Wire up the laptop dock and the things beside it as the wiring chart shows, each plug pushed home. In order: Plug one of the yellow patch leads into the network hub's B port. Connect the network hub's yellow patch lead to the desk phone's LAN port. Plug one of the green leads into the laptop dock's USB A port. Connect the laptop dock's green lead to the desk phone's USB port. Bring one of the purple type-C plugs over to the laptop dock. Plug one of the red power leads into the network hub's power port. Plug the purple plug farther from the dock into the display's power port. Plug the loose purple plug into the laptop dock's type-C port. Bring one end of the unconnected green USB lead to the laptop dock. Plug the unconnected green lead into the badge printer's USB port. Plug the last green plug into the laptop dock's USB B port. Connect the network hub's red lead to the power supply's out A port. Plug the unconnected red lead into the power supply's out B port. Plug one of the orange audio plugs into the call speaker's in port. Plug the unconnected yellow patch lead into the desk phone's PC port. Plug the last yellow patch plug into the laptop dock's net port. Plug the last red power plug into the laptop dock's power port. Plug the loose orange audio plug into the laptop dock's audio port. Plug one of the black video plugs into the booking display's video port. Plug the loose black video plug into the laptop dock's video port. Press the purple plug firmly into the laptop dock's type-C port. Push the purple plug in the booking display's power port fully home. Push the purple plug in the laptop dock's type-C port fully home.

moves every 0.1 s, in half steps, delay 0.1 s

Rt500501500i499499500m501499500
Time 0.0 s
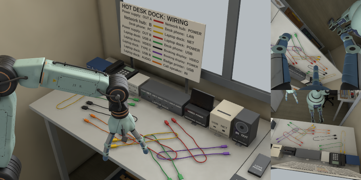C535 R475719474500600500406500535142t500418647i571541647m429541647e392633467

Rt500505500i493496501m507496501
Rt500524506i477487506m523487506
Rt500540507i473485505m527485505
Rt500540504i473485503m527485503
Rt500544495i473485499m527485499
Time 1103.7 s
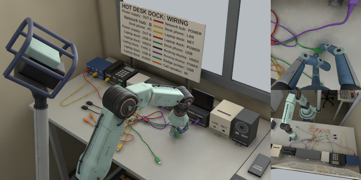C535 R530786563490597522541524412030t500528602i518510647m482510646e473689500

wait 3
R500500500
hold
hold
Ri499499500m502499500
Ri494497500m506496500
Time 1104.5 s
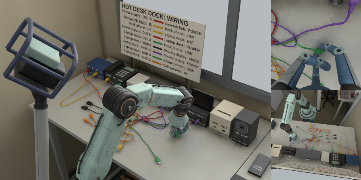C535 R530786563490597522541524412030t500528602i518510647m482510646e473689501

hold
hold
Ri494497499m507498499
Ri491496497m510498498
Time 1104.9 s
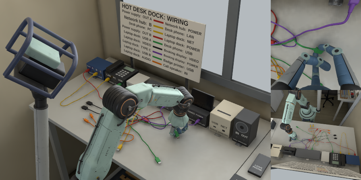C535 R530786563490597522541524412025t500528602i515508648m485507647e473689501

Ri488495496m512497497
Ri486496494m514498495
Ri484497492m515498493
Ri482498490m516499491
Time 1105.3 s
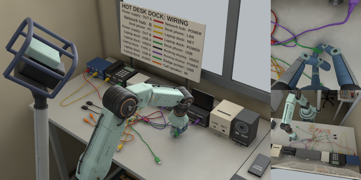C535 R530786563490597522541524412023t500528602i514506648m486506648e473689501

hold
hold
hold
R500492496495498499500
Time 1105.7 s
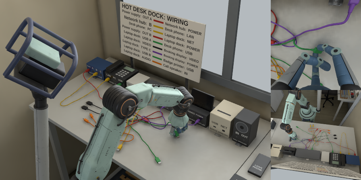C535 R530786563490597522541524412023t500528602i513505646m486507647e473689501

R498484492489498497500
R496482489485498495500
R495484487484496493500
R492484486484494493500
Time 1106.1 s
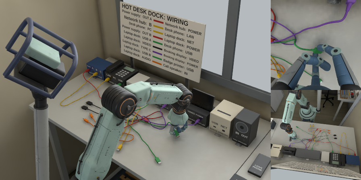C535 R529784561492599515543517411023t500528602i513505646m485507647e472689500

R489486481486490492500
R482492478486488492500
R480496477486486492500
R477500476486482492500
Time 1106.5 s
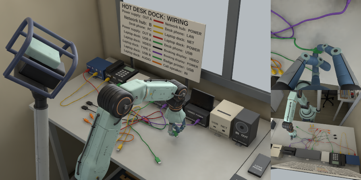C535 R527781556498600504549505413023t500528602i513505646m485507647e469687499

R474500476489478493500
R473502477489476493500
R472502479489476493500
R475504485492476493500
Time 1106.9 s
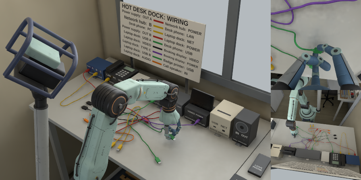C535 R522781551504600495563494422022t500528602i513505646m485507647e464684497

R478502490493476492500
R478500494494476494500
R480498498495474496500
R483498503495474496500
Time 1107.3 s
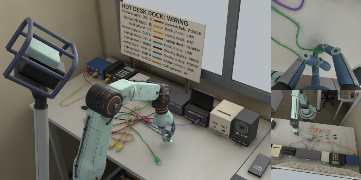C535 R516781548511599491575486436023t500528602i513505646m485507647e460682494

R483498507495474496500
R486498508497474495500
R488498512500474496500
R491498512500474496500
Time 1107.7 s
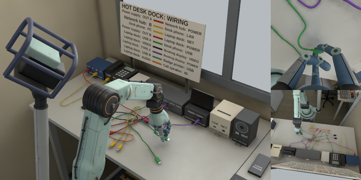C535 R513781549516598491586481453022t500528602i513505646m485507647e458680492

R493498516498474497500
R494498517498476497500
R494500517501476497500
R496500516501476497500
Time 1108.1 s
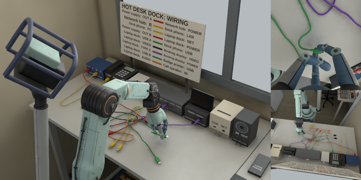C535 R512781553521598493593478471023t500528602i513505646m485507647e457680492

R498500517500476496500
R498502520500478496500
R497502518501478497500
R498500517501478497500
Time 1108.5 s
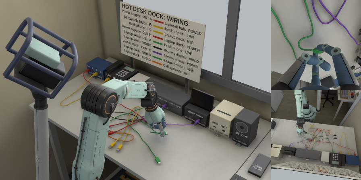C535 R511781557524597497596476488022t500528602i513505646m485507647e456680492

R500500516501480497500
R500500516501482497500
R500500516501484497500
R501502513501484497500
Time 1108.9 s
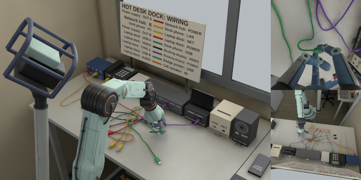C535 R511781561526596501596474503023t500528602i512505646m485507647e456680493

R500502512499486498500
R500500507499492498500
hold
hold
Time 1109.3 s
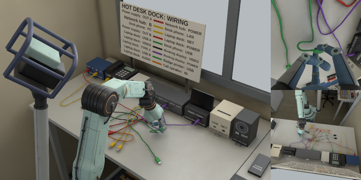C535 R511781563527596504595472513022t500528602i512505646m485507647e457681494

hold
hold
R502500503500494500500
R503500510500488500500
R502500515502484499500
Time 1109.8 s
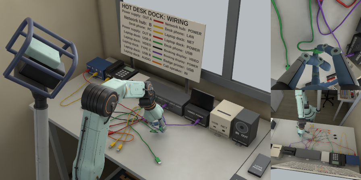C535 R511781563528596504595472514023t500528602i512505646m485507647e457681494

R503498517501482497500
R504498519499480498500
R503500521500478500500
R502500524502478499500
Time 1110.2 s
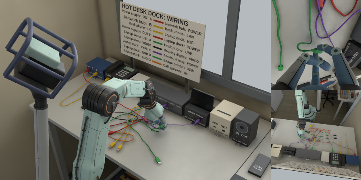C535 R512781567528596508592471527022t500528602i512505646m485507647e457681495

R504500528501476497500
R505502532501474497500
R507502535502472499500
R507502540500472500500
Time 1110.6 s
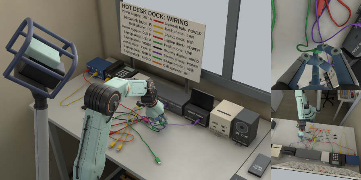C535 R513781573527595513585470544023t500528602i512505646m485507647e458682497

R507504544500472500500
R509504548502470499500
R511506547502472499500
R515504545500478500500
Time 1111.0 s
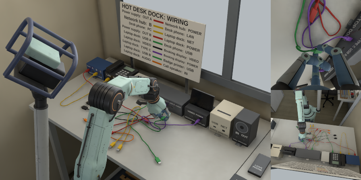C535 R515782583523595519573470561022t500528602i512505646m485507647e461685503

R518504543500482500500
R520504539500488500500
R522502534502494499500
R522500529502496499500
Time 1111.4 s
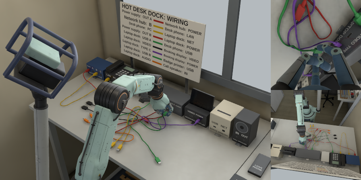C535 R518782593520596522564470571023t500528602i512505646m485507647e465690509

R519500524
R512502512500498500500
hold
R500500500
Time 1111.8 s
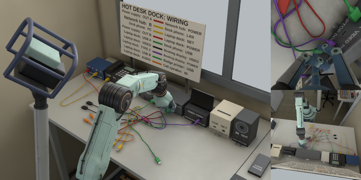C535 R522783598520595522562470572023t500528602i512505646m485507647e468694513

hold
hold
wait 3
R501500502501504497500
R502500503501506495500
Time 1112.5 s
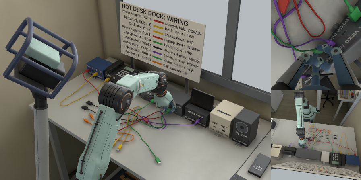C535 R522783598520595523562470572023t500528602i512505646m485507647e468694513

R500500504501506495500
R500498504501506495500
R502498503500508493500
R502500503502508492500
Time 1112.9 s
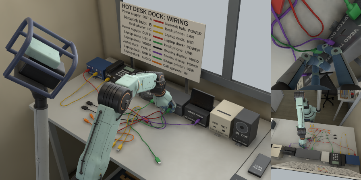C535 R523783598524594522564467569023t500528602i512505646m485507647e467694513

R501502506502508492500
R500500504501506495500
R499500503501504497500
hold
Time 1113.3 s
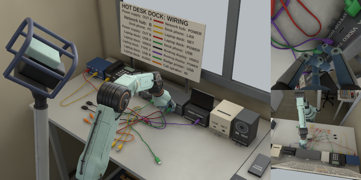C535 R523783599531593522566463565023t500528602i512505646m485507647e466694514

hold
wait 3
R502500499
R503502498
R503502501
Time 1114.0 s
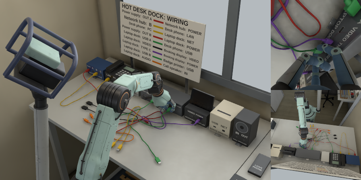C535 R523783599531592522567462564023t500528602i512505646m485507647e466694514

R501500502
R501500502
R501500502
R501500502
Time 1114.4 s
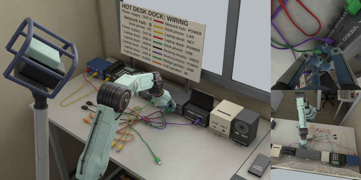C535 R524783599531592522567462564022t500528602i512505646m485507647e466694514

R502500503i499504502m506499499
Ri498506502m508499498
R504500502i497509502m511498497
Ri493508500m513499496
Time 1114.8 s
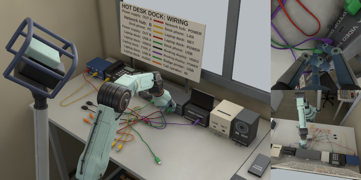C535 R524783600531593522567462565024t500528602i515506648m486507648e466694515

Ri489505497m513500495
R501500502i483499492m511502495
hold
Rm496504502
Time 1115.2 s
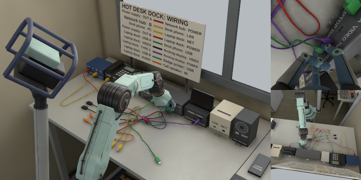C535 R524783600531592522566462565024t500528602i517515650m491504645e467694515

Rm494508503
Rm494511503
Rm501512501
Ri490498495m511508497
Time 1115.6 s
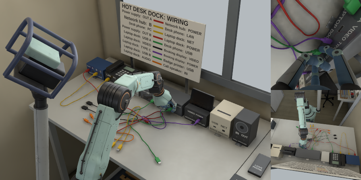C535 R524783600531592522566462565027t500528602i508512646m480509649e467694515

Ri493500496m516501495
hold
hold
hold
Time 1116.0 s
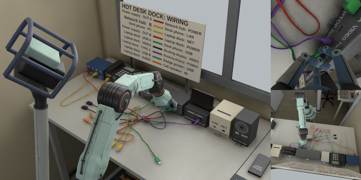C535 R524783600531592522567462564029t500528602i508511645m481517649e467694515

hold
hold
R500500500
R498500497
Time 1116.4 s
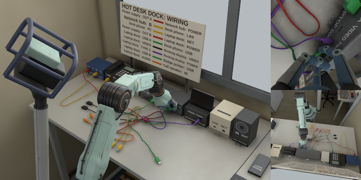C535 R524783600531592522567462564029t500528602i509511645m482517649e467694515

R498502492
R497504488
R497506483498500501500
R495506480499502503500
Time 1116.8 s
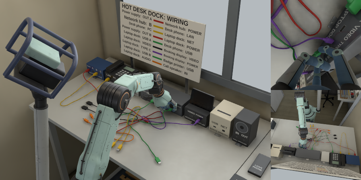C535 R524783599531592522567462564029t500528602i509511645m482517649e466693514

R497506479499504505500
R500506479497506506500
R501508481498506508500
R501508481498506508500
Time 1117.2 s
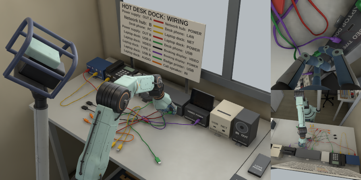C535 R523784594529594520569465563029t500528602i509511645m482517649e466692512

R501510481498506508500
R501510481498506508500
R502510483499506505500
R503510485499506505500
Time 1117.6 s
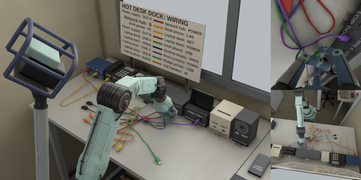C535 R523787590524596517574471560029t500528602i509511645m482517649e467692511

R502508487
R501508490
hold
R500502496
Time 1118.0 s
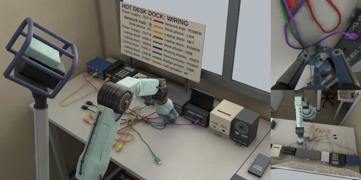C535 R523788587522596516577473558029t500528602i509511645m482517649e467692510

R501502497
hold
hold
hold
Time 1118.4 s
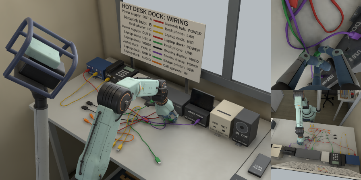C535 R523789586522596516577473558029t500528602i509511645m482517649e467692510

hold
hold
hold
hold
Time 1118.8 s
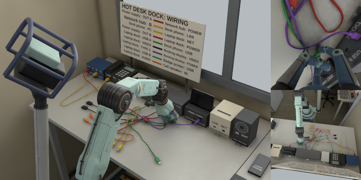C535 R523789586522596516577473558029t500528602i509511645m482517649e467692510

Ri512507500m496490496
Ri511506498m491488496
Ri511506497m488487495
Ri506503500m497498499
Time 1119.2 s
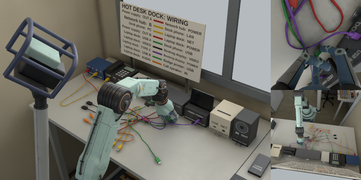C535 R523789586522596516577473558033t500528602i516516644m479508646e467692510

Ri502498502m504505501
Ri499495503m507507502
Rm505505501
Ri498497501
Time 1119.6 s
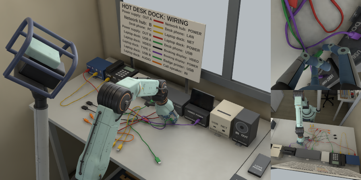C535 R523789586522596516577473558037t500528602i521516645m477509646e467692510

hold
hold
hold
R500492500
